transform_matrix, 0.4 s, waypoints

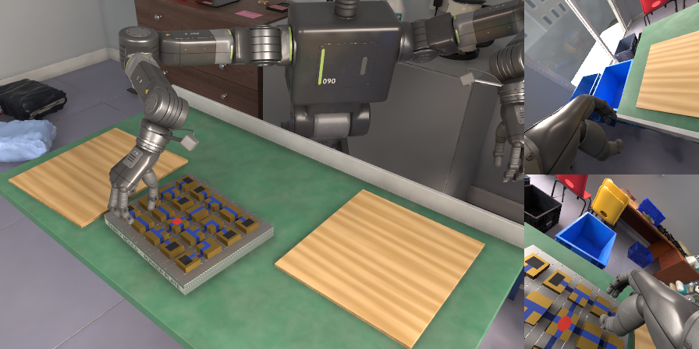R 513 -523 71, 0 0 -100, 63 -78 0, 39, tips 15 20 124, 24 74 126, 7 74 125, -10 40 63, -21 39 57. L 524 251 141, 0 0 -100, -100 2 0, 38, tips 15 -20 124, 24 -73 126, 6 -73 126, -10 -40 66, -22 -39 60. Base. Camera 1321 -334 704, -82 7 -57, 9 100 0
right matrix: 0.780 0.626 -0.002 0.513 0.626 -0.780 -0.001 -0.523 -0.002 0.000 -1.000 0.071; gripper: 0.039; thumb: 0.015 0.020 0.124; index: 0.024 0.074 0.126; middle: 0.007 0.074 0.125; ring: -0.010 0.040 0.063; little: -0.021 0.039 0.057
left matrix: -0.017 -1.000 0.001 0.524 -1.000 0.017 0.003 0.251 -0.003 -0.001 -1.000 0.141; gripper: 0.038; thumb: 0.015 -0.020 0.124; index: 0.024 -0.073 0.126; middle: 0.006 -0.073 0.126; ring: -0.010 -0.040 0.066; little: -0.022 -0.039 0.060
base: 0.000 0.000 0.000

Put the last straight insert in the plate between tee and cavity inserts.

right matrix: 0.707 0.707 -0.004 0.512 0.707 -0.707 -0.001 -0.522 -0.004 -0.002 -1.000 0.086; gripper: 0.073; thumb: 0.015 0.000 0.124; index: 0.024 0.094 0.126; middle: 0.007 0.094 0.125; ring: -0.010 0.040 0.065; little: -0.021 0.039 0.060
left matrix: -0.018 -1.000 0.002 0.524 -1.000 0.018 0.003 0.251 -0.003 -0.002 -1.000 0.141; gripper: 0.071; thumb: 0.015 -0.001 0.124; index: 0.024 -0.093 0.126; middle: 0.006 -0.093 0.126; little: -0.021 -0.039 0.060
